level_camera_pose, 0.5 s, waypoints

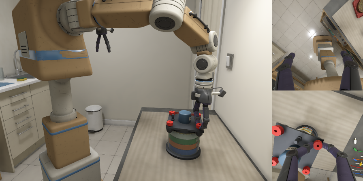R 242 299 604, -1 100 0, 6 0 -100, 18, tips 0 -17 146, 0 18 146. L -215 23 1125, 0 100 0, 65 0 -76, 126, tips 0 75 146, 0 -74 147. Base. Camera 467, 0 25 97, 100 2 0
R561575401499600500506500400018t500500500i500500500 L446506531500600500565500424126t500500500i500500500 B500500500

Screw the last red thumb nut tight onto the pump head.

R561575401500600501413500451004t500514495i500482492
